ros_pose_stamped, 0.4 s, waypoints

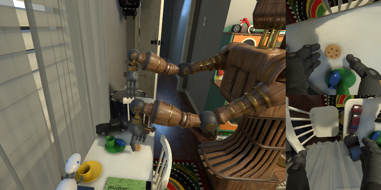R 734 -81 711, 0 0 -100, 0 100 0, 126, tips 0 -75 145, 23 74 147, 0 74 147, -23 74 147. L 681 190 524, -1 -1 -100, 34 94 -1, 62, tips 0 40 145, 23 -39 147, 0 -39 147, -23 -39 147. Camera 649 818 1104, 2 -91 -42, -100 -4 4
right_pose: {position: {x: 0.7345, y: -0.0814, z: 0.7106}, orientation: {x: 0.000, y: -1.000, z: 0.000, w: 0.001}}
right_gripper: {position: 0.1261}
right_thumb: {thumb_x: 0.0000, thumb_y: -0.0753, thumb_z: 0.1451}
right_index: {index_x: 0.0230, index_y: 0.0736, index_z: 0.1467}
right_middle: {middle_x: 0.0000, middle_y: 0.0736, middle_z: 0.1467}
right_ring: {ring_x: -0.0230, ring_y: 0.0736, ring_z: 0.1467}
left_pose: {position: {x: 0.6815, y: 0.1898, z: 0.5237}, orientation: {x: -0.175, y: -0.985, z: 0.005, w: 0.003}}
left_gripper: {position: 0.0619}
left_thumb: {thumb_x: 0.0000, thumb_y: 0.0405, thumb_z: 0.1450}
left_index: {index_x: 0.0230, index_y: -0.0391, index_z: 0.1469}
left_middle: {middle_x: 0.0000, middle_y: -0.0391, middle_z: 0.1468}
left_ring: {ring_x: -0.0230, ring_y: -0.0392, ring_z: 0.1470}

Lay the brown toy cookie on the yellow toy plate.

right_pose: {position: {x: 0.7340, y: -0.0818, z: 0.7112}, orientation: {x: -0.001, y: -1.000, z: 0.000, w: 0.000}}
left_pose: {position: {x: 0.6819, y: 0.1890, z: 0.4998}, orientation: {x: -0.176, y: -0.984, z: 0.004, w: 0.001}}
left_gripper: {position: 0.0624}
left_thumb: {thumb_x: 0.0000, thumb_y: 0.0409, thumb_z: 0.1450}
left_index: {index_x: 0.0230, index_y: -0.0395, index_z: 0.1469}
left_ring: {ring_x: -0.0230, ring_y: -0.0396, ring_z: 0.1470}
